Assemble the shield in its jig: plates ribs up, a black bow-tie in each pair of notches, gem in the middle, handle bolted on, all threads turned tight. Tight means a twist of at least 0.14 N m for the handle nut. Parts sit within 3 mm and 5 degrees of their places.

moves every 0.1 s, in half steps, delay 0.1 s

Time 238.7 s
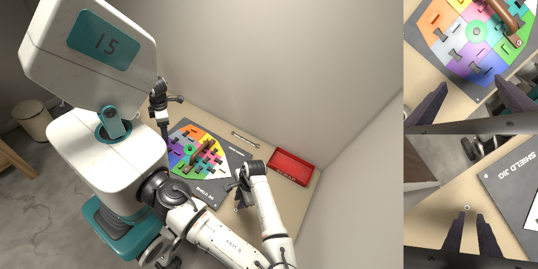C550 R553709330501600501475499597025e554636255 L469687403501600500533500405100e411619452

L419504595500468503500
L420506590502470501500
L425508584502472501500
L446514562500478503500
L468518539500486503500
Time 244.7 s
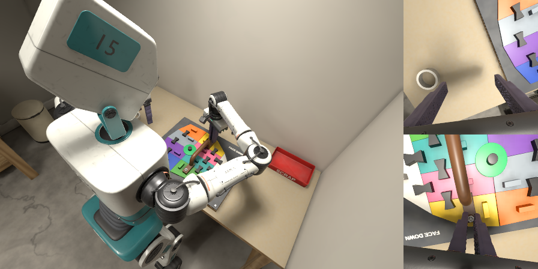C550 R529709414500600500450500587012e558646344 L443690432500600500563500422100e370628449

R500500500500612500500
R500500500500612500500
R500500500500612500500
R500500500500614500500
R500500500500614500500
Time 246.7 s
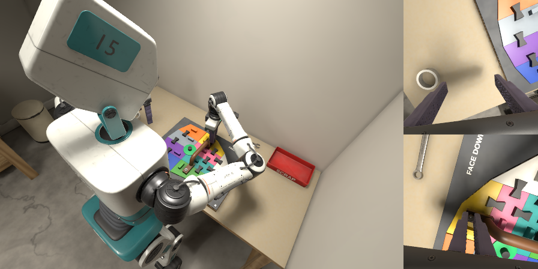C550 R529710413500600500447500415012e555657344 L443690432500600500563500422100e370628449

hold
R500500500500504500500
hold
hold
R500500500500500500510
R500500500500500500509
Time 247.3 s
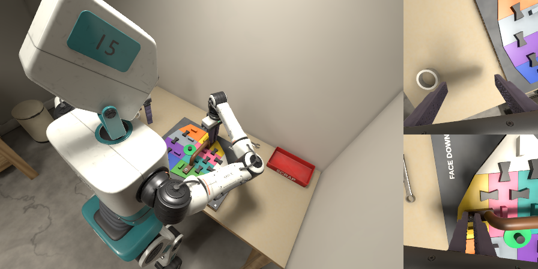C550 R529710413500600500425500434012e555658344 L443690432500600500563500422100e370628449

hold
hold
R500500500500492500500
R500500500500450500500
R500500500500408500500
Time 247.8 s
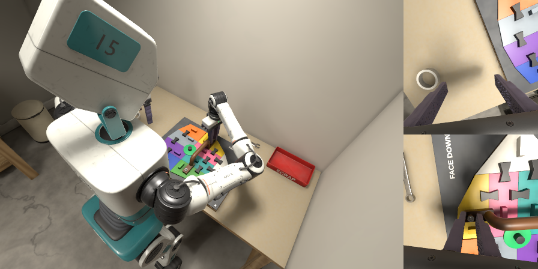C550 R529710413500600500426500433021e555658344 L443690432500600500563500422100e370628449

R500500500500388500500
R500500500500384500500
R500500500500384500500
R502500501500384500500
R500498500500384500500
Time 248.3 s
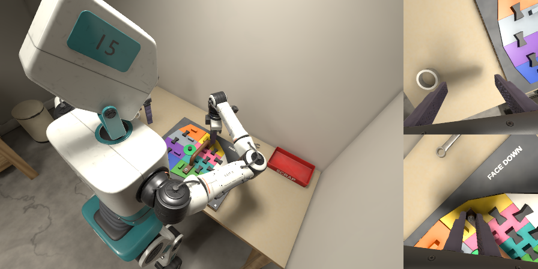C550 R529710413500600500515500401021e556654344 L443690432500600500563500422100e370628449

R500500500500384500500
R500500500500384500500
R500500500500384500500
R500500500500382500500
R500500500500382500500
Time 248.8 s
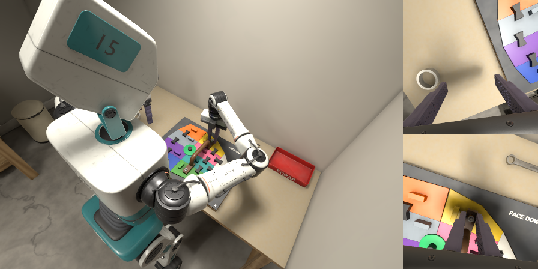C550 R529710413500600500595500467021e557651344 L443690432500600500563500422100e370628449

R500500500499384502500
R500500500499384502500
R500500500500384500500
R500498500502384501500
R500500500500384500500
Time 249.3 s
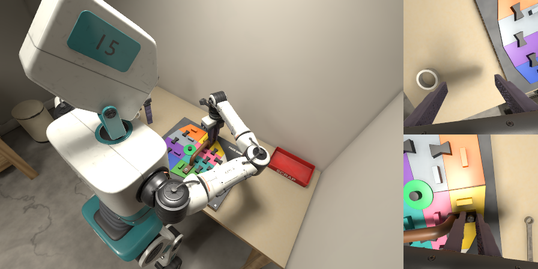C550 R529710413500600500572500569021e557648344 L443690432500600500563500422100e370628449

R500500500500384500500
R499500502500382500500
R500500500500382500500
R500500500500384500500
R500500500500384500500
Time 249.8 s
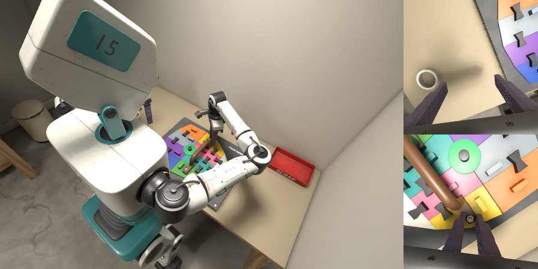C550 R529710414500600500472500596021e558646344 L443690432500600500563500422100e370628449

R500500500500384500500
R500500500500392500479
R500500500500432500500
hold
R501500498500496500500
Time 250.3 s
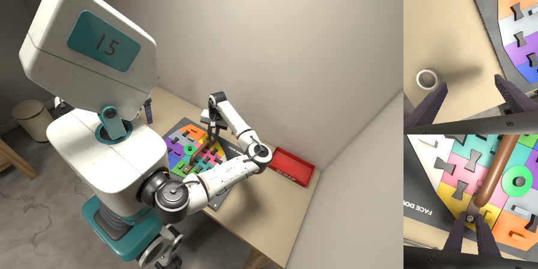C550 R529710414500600501406500534021e558644344 L443690432500600500563500422100e370628449

hold
R500500500
R500500500500508500500
R500500500500550500500
R500500500500594500500
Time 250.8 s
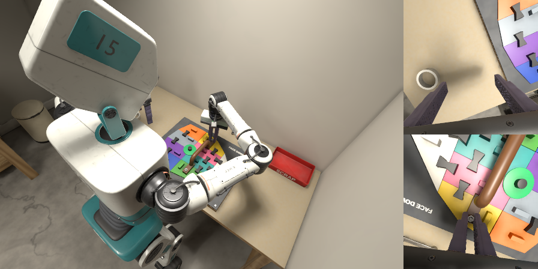C550 R529710413500600501406500534013e558644344 L443690432500600500563500422100e370628449

R500500500500612500500
R500500500500616500500
R500500500500618500500
R500500500499618502500
R500500500499616502500
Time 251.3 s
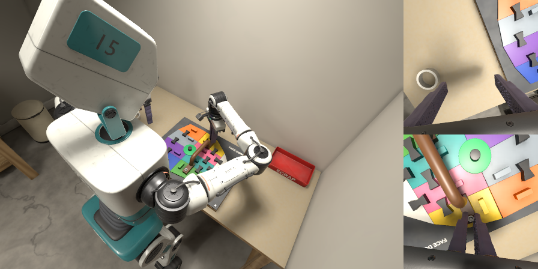C550 R529710413500600500477500597012e558646344 L443690432500600500563500422100e370628449

R500500500500616500500
R500500500500618500500
R500500500500618500500
R500500500500618500500
R499500502500616500500e495514504
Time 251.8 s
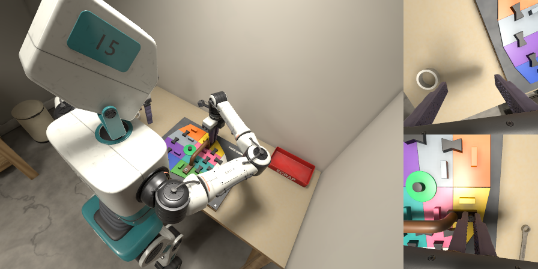C550 R529710413500600500576500565012e558648344 L443690432500600500563500422100e370628449

R499500502500616500500
R500500500500618500500
R500500500500618500500
R500500500500618500500
R500500500500618500500
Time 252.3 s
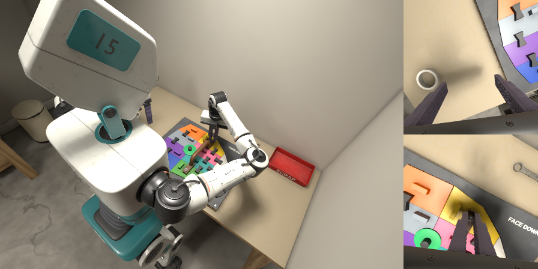C550 R529710413500600500592500462012e557651344 L443690432500600500563500422100e370628449

R500500500500616500500
R500500500500616500500
R500500500500618500500
R500500500500618500500
R500500500500616500500
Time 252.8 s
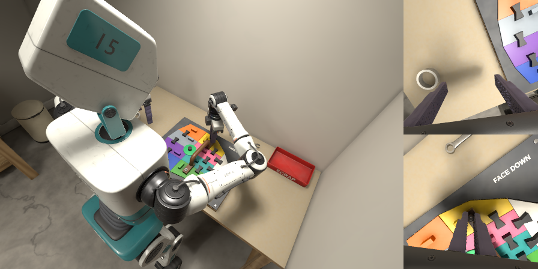C550 R529710414500600500508500400012e556654344 L443690432500600500563500422100e370628449

R500500500500616500500
R500500500500610500500
R500500500500570500500
hold
hold
